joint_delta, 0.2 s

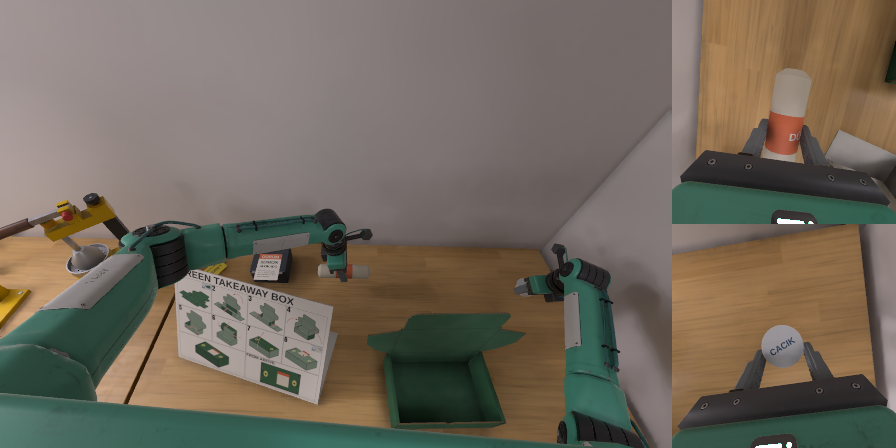R joints 15 23 16 71 26 -75 -28, 601 -557 958, 34 2 -94, 8 -100 1, 55. L joints 61 19 -90 76 70 -64 -29, 603 16 1001, 1 -20 -98, -100 -4 0, 46. Torso joints 942. Base. Camera 136 4 1731, 67 5 -74, 7 -100 0

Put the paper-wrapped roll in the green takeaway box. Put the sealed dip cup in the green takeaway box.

R419494529613516461517497 L521513498589492465572496 B500500500
